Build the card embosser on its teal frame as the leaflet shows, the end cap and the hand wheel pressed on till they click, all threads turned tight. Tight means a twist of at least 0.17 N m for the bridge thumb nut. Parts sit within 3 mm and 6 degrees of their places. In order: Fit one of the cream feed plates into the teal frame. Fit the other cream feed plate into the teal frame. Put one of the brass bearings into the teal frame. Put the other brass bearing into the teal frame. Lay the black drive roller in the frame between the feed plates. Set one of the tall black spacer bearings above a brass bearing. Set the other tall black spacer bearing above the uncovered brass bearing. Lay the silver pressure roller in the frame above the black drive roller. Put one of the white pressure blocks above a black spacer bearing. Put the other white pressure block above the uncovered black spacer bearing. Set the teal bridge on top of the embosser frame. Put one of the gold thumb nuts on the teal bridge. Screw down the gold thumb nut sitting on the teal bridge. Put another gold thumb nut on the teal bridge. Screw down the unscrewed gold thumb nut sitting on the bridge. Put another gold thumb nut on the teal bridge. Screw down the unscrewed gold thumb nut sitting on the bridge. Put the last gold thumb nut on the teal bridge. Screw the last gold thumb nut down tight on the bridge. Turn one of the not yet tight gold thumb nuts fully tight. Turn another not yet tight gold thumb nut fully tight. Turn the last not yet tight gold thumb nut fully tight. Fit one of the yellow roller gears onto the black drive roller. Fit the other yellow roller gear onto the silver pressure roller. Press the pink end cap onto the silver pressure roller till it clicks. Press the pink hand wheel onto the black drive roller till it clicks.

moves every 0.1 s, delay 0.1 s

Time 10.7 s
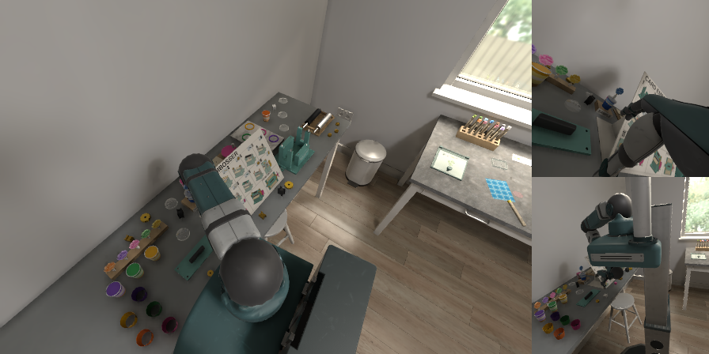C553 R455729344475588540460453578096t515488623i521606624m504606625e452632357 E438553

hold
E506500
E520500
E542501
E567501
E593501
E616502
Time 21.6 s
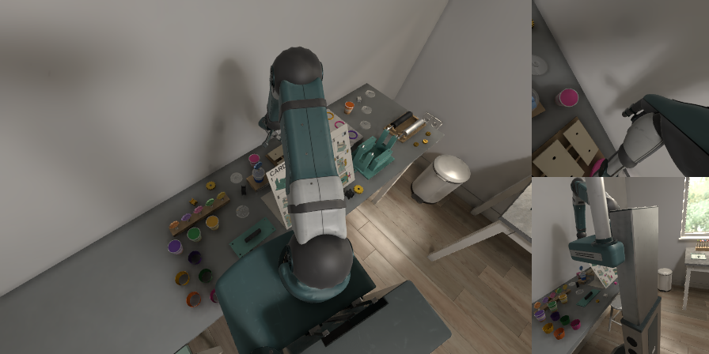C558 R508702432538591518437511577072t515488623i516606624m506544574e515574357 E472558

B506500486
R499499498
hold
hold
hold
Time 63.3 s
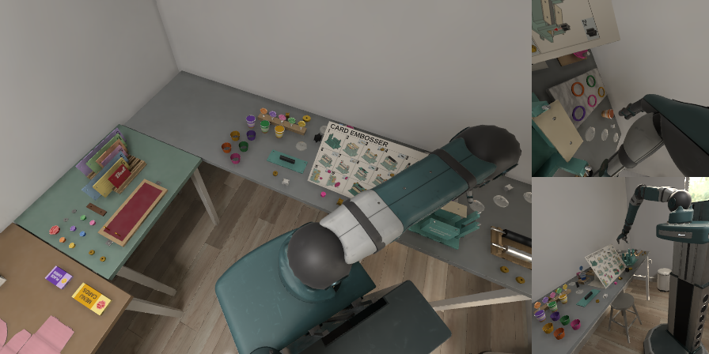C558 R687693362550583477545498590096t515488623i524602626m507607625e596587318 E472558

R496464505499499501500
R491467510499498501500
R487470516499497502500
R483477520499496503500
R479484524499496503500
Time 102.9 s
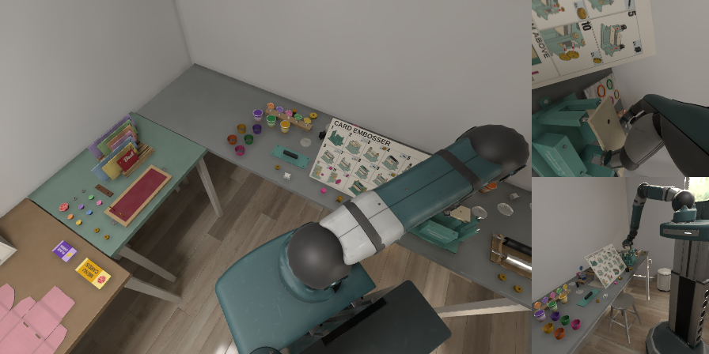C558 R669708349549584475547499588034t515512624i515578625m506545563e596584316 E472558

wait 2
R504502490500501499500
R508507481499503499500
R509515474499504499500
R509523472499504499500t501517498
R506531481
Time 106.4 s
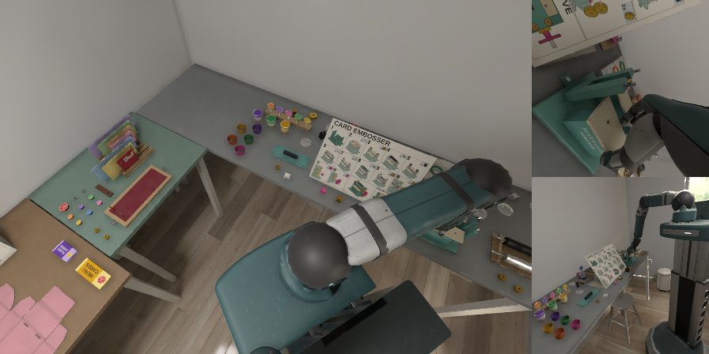C558 R674729337541587472557500582035t515511625i515578626m506544565e602602312 E472558

hold
hold
hold
hold
hold
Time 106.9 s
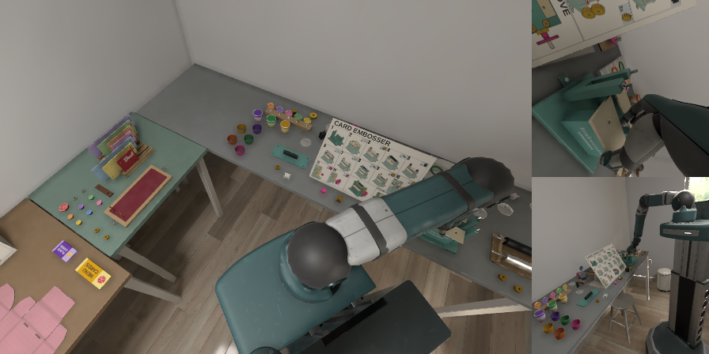C558 R674728337541587472557500582035t515511625i515578626m506544565e602601312 E472558

hold
hold
R500500500500500499500
hold
R499500500500500498500
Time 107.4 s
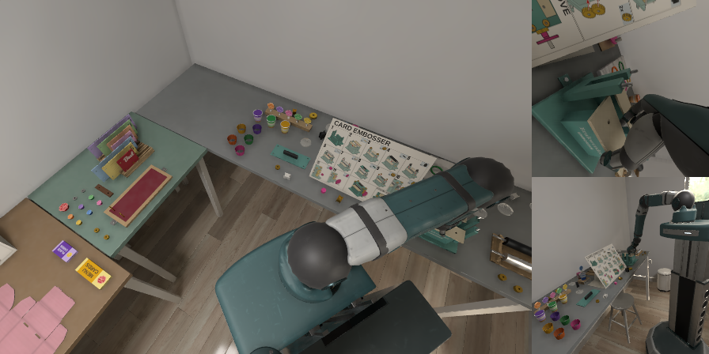C558 R674728337542586472557499582035t515511625i515578626m506544565e602602312 E472558

R499500500500500498500
R499500500500500498500
R500499500500500498500
hold
R500500500500500499500
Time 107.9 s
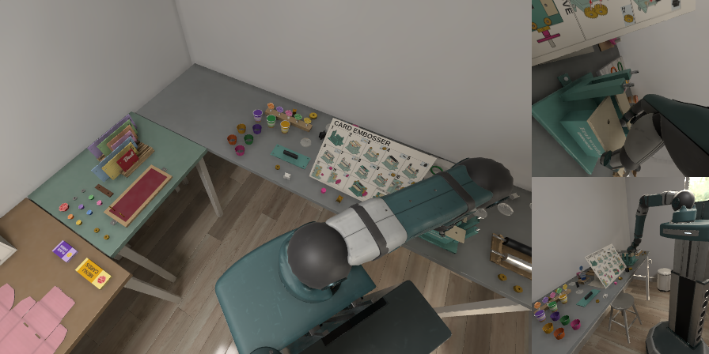C558 R674728337545585473556497583035t515511625i515578626m506544565e602602312 E472558

R500500500500500498500
hold
hold
R499500500500500500500
hold
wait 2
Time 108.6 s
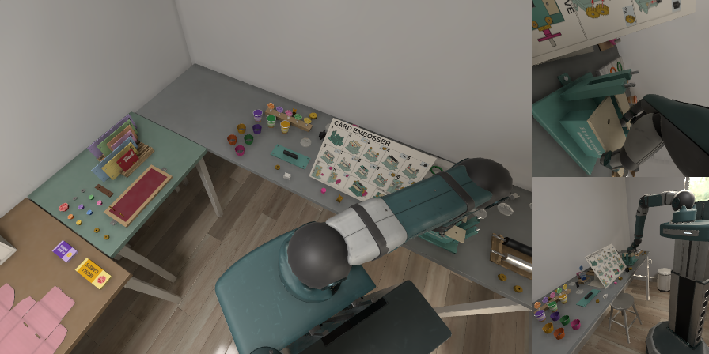C558 R673728337546584473556496583035t515511625i515578626m506544565e602602312 E472558

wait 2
R500500500
R500501500500500501500
R500503500
R500505500500500501500
R500505500
R500503500
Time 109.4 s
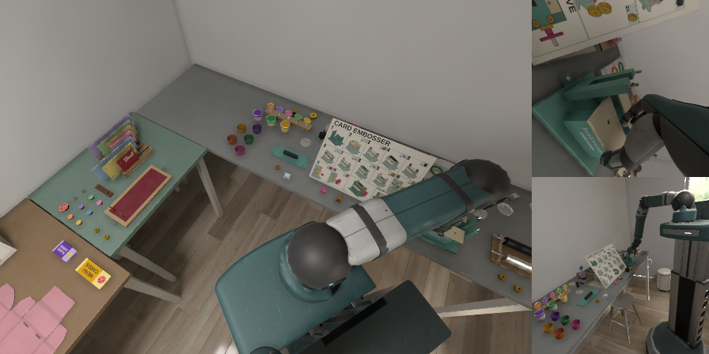C558 R673730337545585473556497583035t515511625i515578626m506544565e602603312 E472558

hold
hold
Rt499503500i500496500
Rt500501500i500499500
Rt500498500i500502500
Rt500496500i500504500
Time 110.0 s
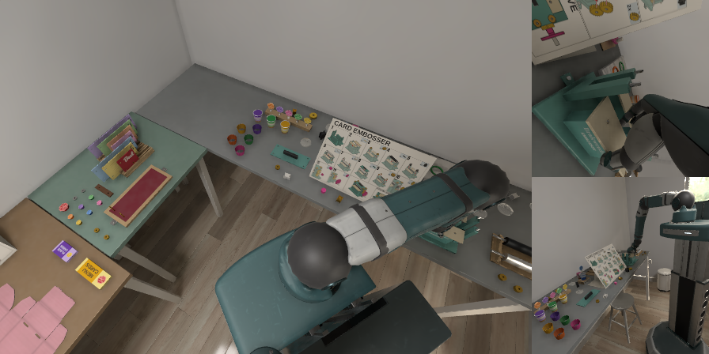C558 R673730337545585473556497583036t515511625i515579626m506544565e602604312 E472558

Rt500495500i500507500m500500502
Rt500497500m500500505
R500500500t501500500m500500506
Rt500501500m500500505
Rt500501500i501500500m500500504
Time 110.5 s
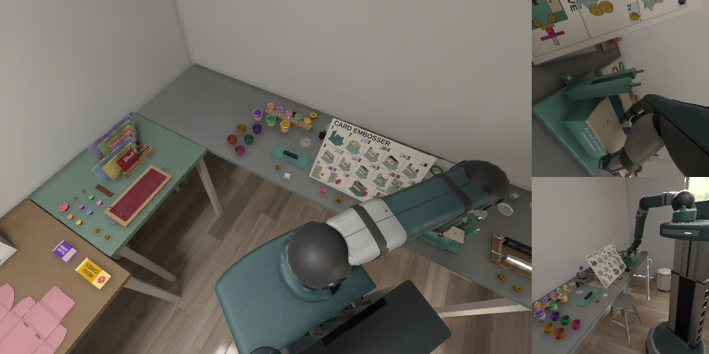C558 R673730337545585473556497583043t515507625i514586626m506544572e602604312 E472558

hold
hold
R500487500
R500473500
R500462500
R500459500
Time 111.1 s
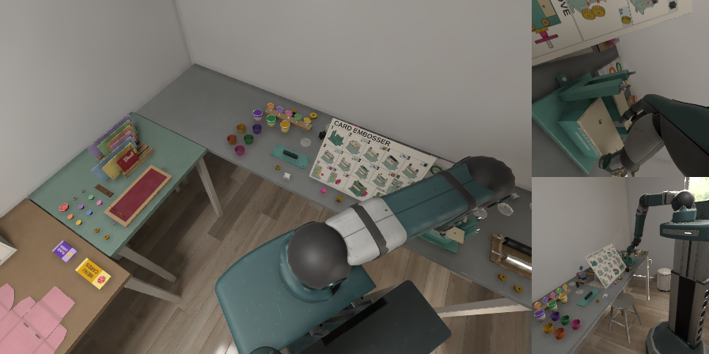C558 R673723337545585473556497583042t515507625i515586626m506544574e601595312 E472558

R501465500
R500476499
R500488499
hold
hold
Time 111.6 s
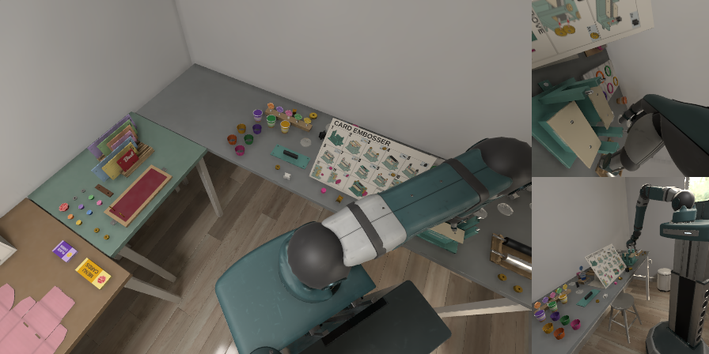C558 R673710337545585473556497583042t515507625i515586626m506544574e599586311 E472558

hold
hold
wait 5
R500499500e498501499
Re497501499
hold
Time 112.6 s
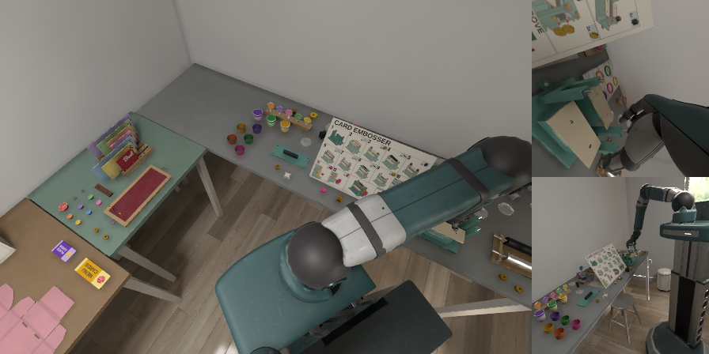C558 R673708337545585473556497583042t515507625i515586626m506544574e599584311 E472558

Re496501498
Re496503498
Re496503498
Re496503498
Re496503498
Re496503498
Re496503498
Re496503498
Re496503498
Re496503498
Re496503498
Re496503498
Re496503498
Re495502498
Re496503498
Re496503498
Re496503498
Re496503498
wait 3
Rt500497500i501504500m499500507
Rt500491501i504511501m499508528
Rt500484499i506513500m499535546
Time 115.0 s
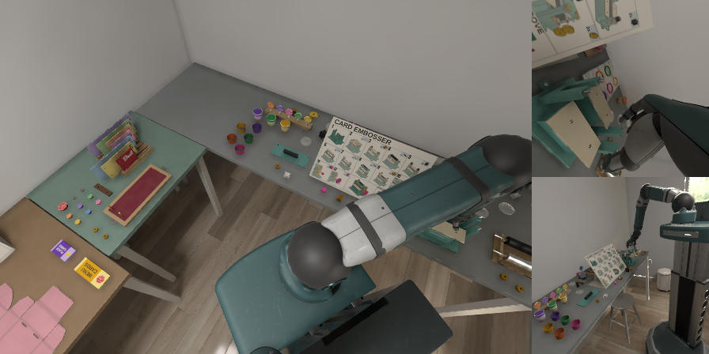C558 R673708337545585473556497583049t515504625i517592626m505544585e598584310 E472558

Rt500484498i506512498m501558540
Ri504509498m501545522
Rm501527503
Rm500513500
Ri501500500
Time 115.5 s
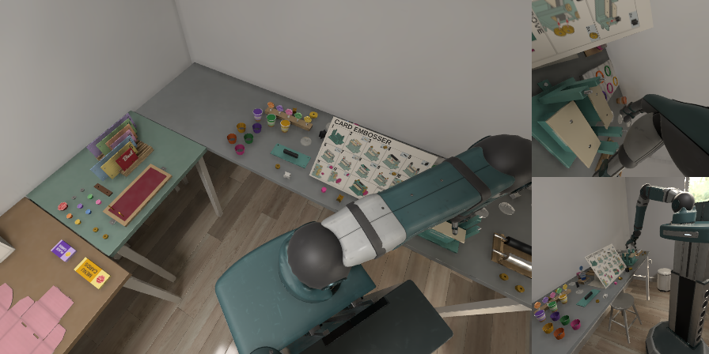C558 R673708337545585473556497583096t515488623i523606624m506602625e598584310 E472558

R498500499501501500500t500508501i501492501m500490500
R490500496505505502500t500511501i500488501m500489499
R481500493510509503500t500515501i500489500m500489500
R473500489514514504500t500513500i500494499m500488500
R467501486517517506500t500512500i500492499m500488500
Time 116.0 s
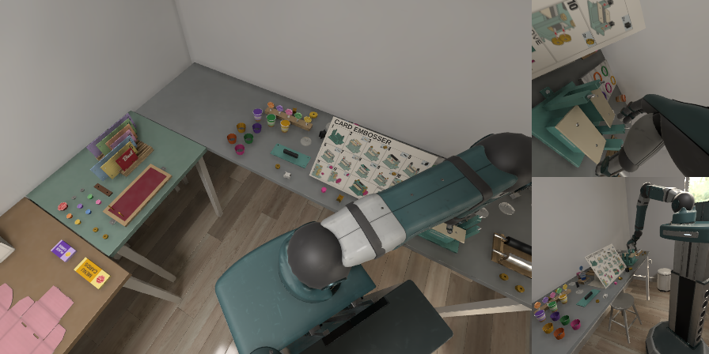C558 R666708335539590479566489574072t515504624i524592626m506590625e597581309 E472558

R464502485519518507500t500513500i500489500m500488500
R464502485519519506500t500512500i500489500m500488500
R464502484519519506500t500511500i500488500m500489500
R464502484519518506500t500508500i500489500m500495500
R464502484519518506500t500502500i500495500m500497500
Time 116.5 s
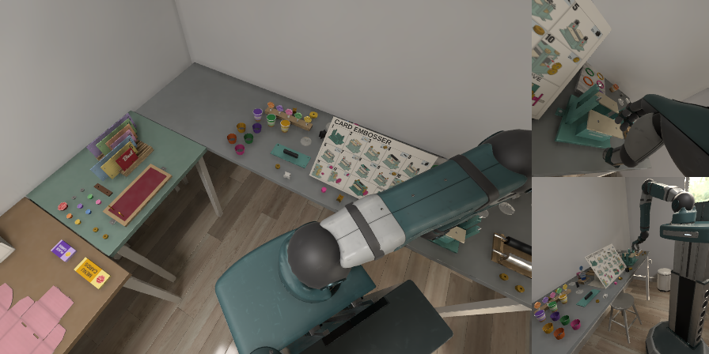C558 R648709328525597499587478545040t515519624i524577626m506573625e597577307 E472558

R463502484519518506500t500502500i500496500
R463503484520519506500t500502499m500497499
R464503484520518506500t500501500m500499500
R464503484519518505500t500501500
R463504484520518505500
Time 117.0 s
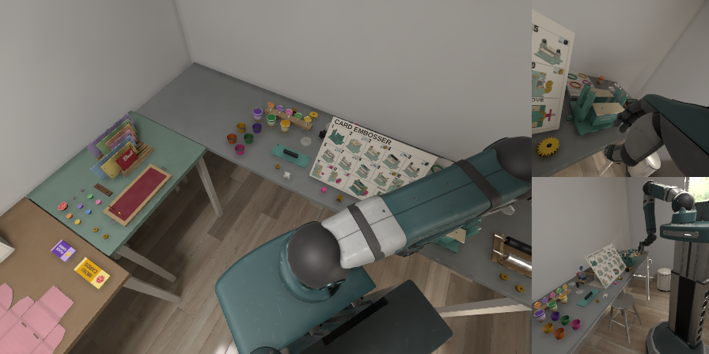C558 R628710321520594527597478505033t515523624i524571626m506571625e598579305 E472558

R462504484520518505500
R463504484520518505500
R464504485519517505500
R468504487517515504500
R477502490512511503500
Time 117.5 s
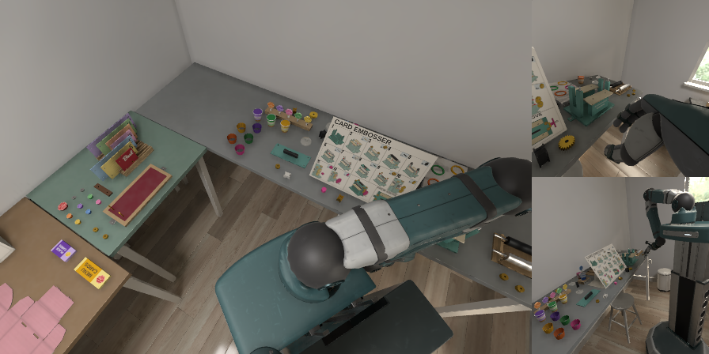C558 R608711313526581553594493465033t515523624i524571626m506571625e604593303 E472558

R487501494507506502500
R494501498503503501500
hold
hold
hold
B502500506
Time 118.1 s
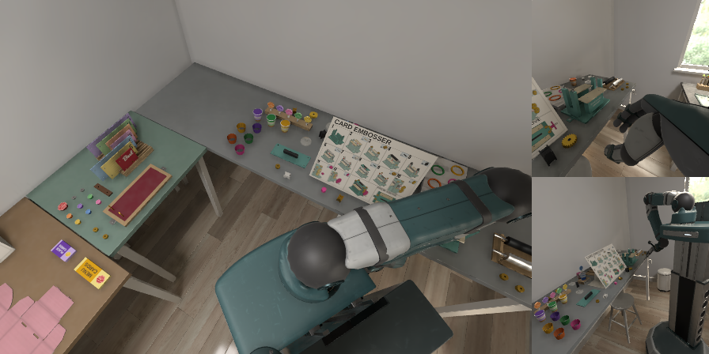C558 R604712312527577557591498459033t515523624i524571626m506571625e604597303 E472558

B506500520
B511500538
B515501553
R499500502 B518501563
B520501567
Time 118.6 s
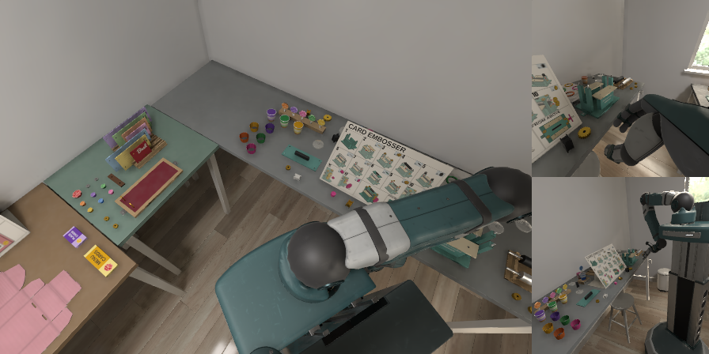C558 R604712312527577557591498460033t515523624i524571626m506571625e604597303 E472558

R500500500500500500500 B520501566
B518501561
B515501550
B510500534
B505500515
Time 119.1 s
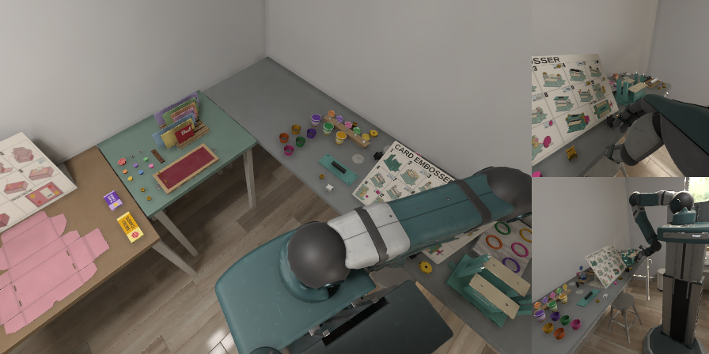C558 R604712312527578557591498460033t515523624i524571626m506571625e605597303 E472558

R501500498 B506500499
B514500485
R499500501 B526500473
R498499503 B538499463
B549498453
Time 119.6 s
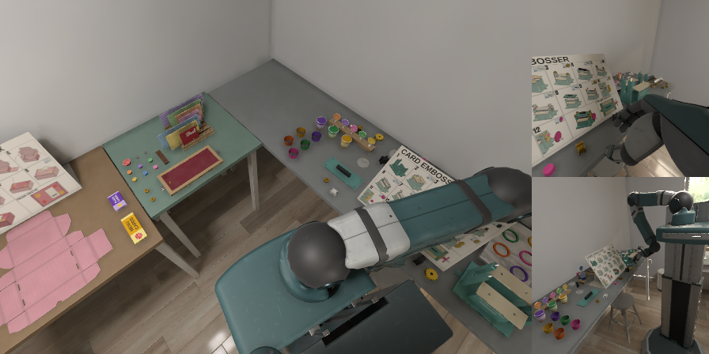C558 R604712312527577557591498460033t515523624i524571626m506571625e604597305 E472558

R500500500 B556497447
B562497443
B565497440
B566496438
R500500500500500500500 B565496438
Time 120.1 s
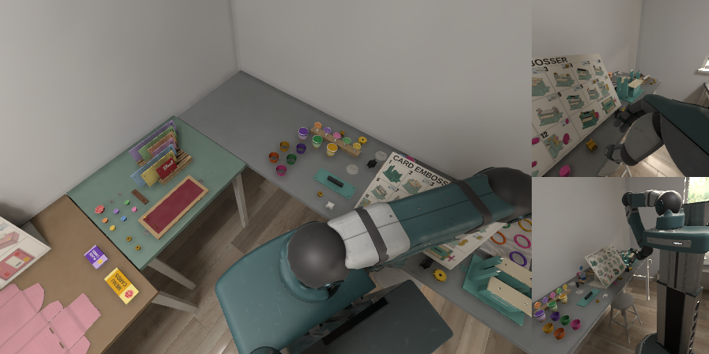C558 R604712312527578557591498459033t515523624i524571626m506571625e605597303 E472558

B562497443
R501500500 B555497450
B546498456
B537498466
B526499478
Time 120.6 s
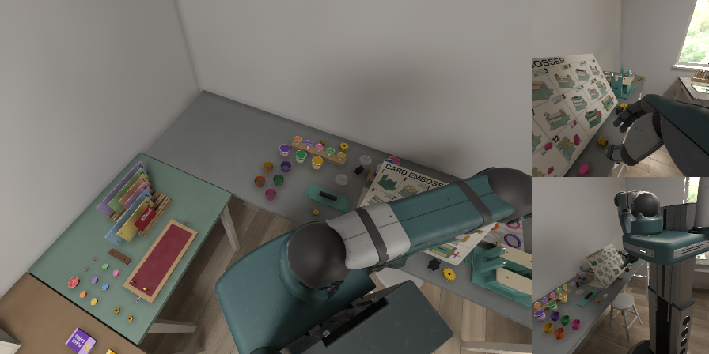C558 R604712311528578557591497459033t515523624i524571626m506571625e605596302 E472558

B513499489
R500500500
hold
hold
hold
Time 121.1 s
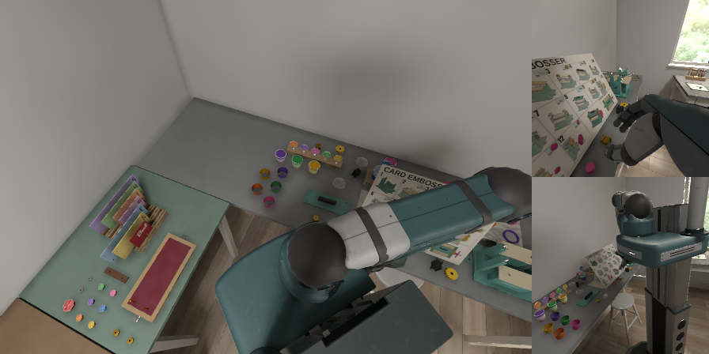C558 R604712312527577557591498459033t515523624i524571626m506571625e604597303 E472558

B500500500
hold
hold
hold
hold
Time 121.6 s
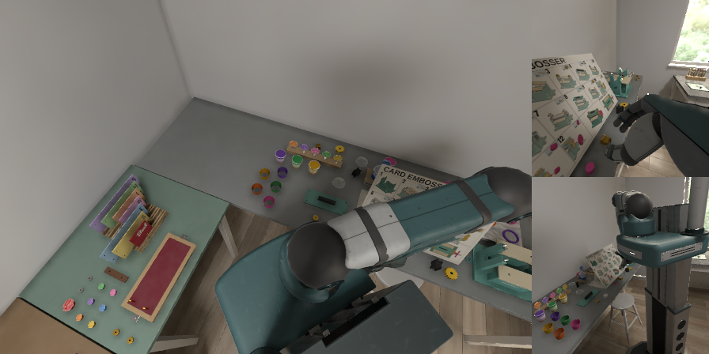C558 R604712312527577557591498460033t515523624i524571626m506571625e604597303 E472558

R512502504503502498500
R526505508507504496500
R537510512510505495500
R542516513512506494500
R539527511511506494500
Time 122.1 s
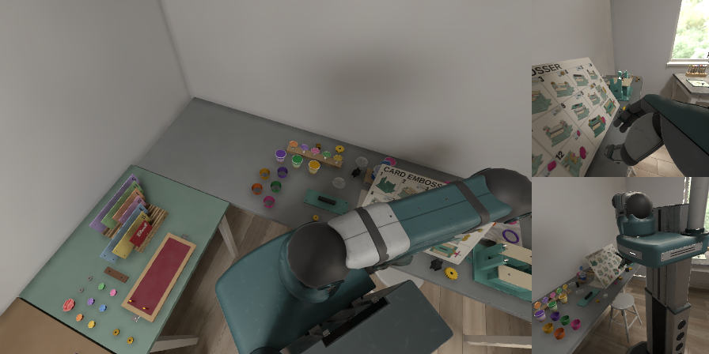C558 R616714316535569563589497454033t515523624i524571626m506571625e605601304 E472558

R531537508509504496500
R519545505506503498500
R509547502
R503540499501501499500
R500529498
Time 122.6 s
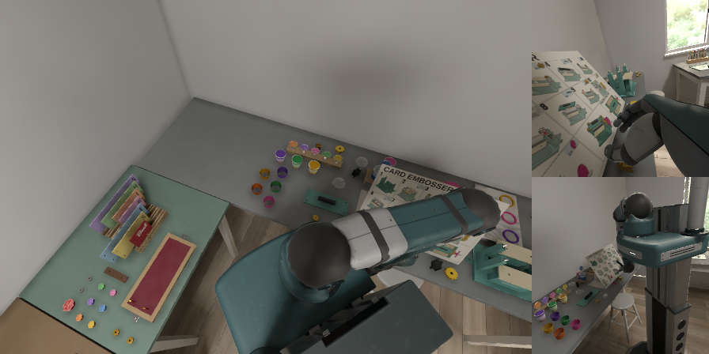C558 R628733320542559569586498449033t515523624i524571626m506571625e605620304 E472558

R500516498
R500505499
hold
hold
hold
hold
